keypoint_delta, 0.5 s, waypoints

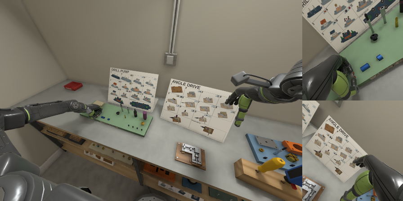R 315 282 270, 0 100 0, 30 0 95, 96, tips 15 -12 123, 21 106 124, 4 106 125, -13 107 122, -28 104 102. L -397 578 503, 0 100 1, -35 1 -94, 9, tips 17 -28 106, 18 -61 108, 6 -43 74, -10 -40 66, -22 -39 60. Base. Head 18 40. Camera 597, 0 64 77, 100 0 0

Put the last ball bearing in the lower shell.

R500500500499500500499500500 L500501500503500508497500491t501496499i501504498m500500494r500500494l501499495 B500500500
